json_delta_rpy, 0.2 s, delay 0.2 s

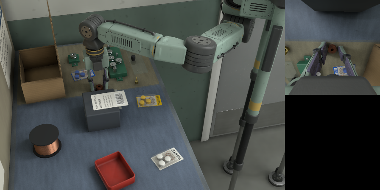R 677 306 21, -1 0 -100, 86 51 -1, 36. Base. Camera 213 1277 895, 22 -72 -66, -96 -29 0

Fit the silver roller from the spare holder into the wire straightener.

{"arm": {"position": {"x": 24.0, "y": -20.5, "z": 22.2}, "grip": 0.33}}
